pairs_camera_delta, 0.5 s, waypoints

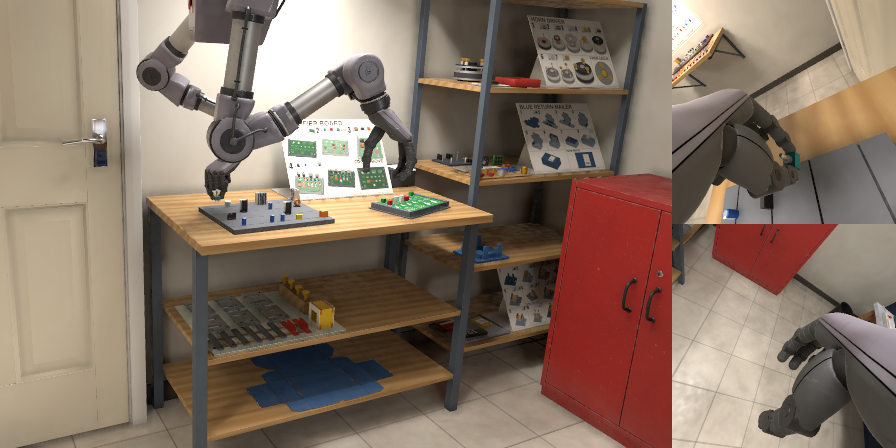R 104 -119 1475, -24 96 16, 93 18 31, 60, tips 15 9 125, 24 84 126, 5 84 125, -14 85 122, -36 84 110. L -363 -88 2028, -6 96 27, 70 -15 70, 4, tips 13 -33 124, 21 -59 126, 5 -45 63, -12 -42 56, -28 -40 51. Base. Camera 564, 6 -96 -27

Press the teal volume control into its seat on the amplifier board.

R: position x=+0 y=+0 z=+1 rotation rx=-0.3 ry=-0.1 rz=-0.7 grip=+1 thumb thumb_x=+0 thumb_y=+0 thumb_z=+0 index index_x=+0 index_y=+0 index_z=+0 middle middle_x=+0 middle_y=-1 middle_z=+0 ring ring_x=+0 ring_y=+1 ring_z=+0 little little_x=+0 little_y=+0 little_z=+0 | L: position x=+2 y=-24 z=-6 rotation rx=-0.4 ry=+0.0 rz=+0.2 grip=-4 thumb thumb_x=+5 thumb_y=-20 thumb_z=-7 index index_x=-2 index_y=+20 index_z=-9 middle middle_x=+0 middle_y=+0 middle_z=+0 ring ring_x=+0 ring_y=+1 ring_z=+1 little little_x=+0 little_y=+0 little_z=+0 | base forward=+0 left=+0 turn_left=+0.0
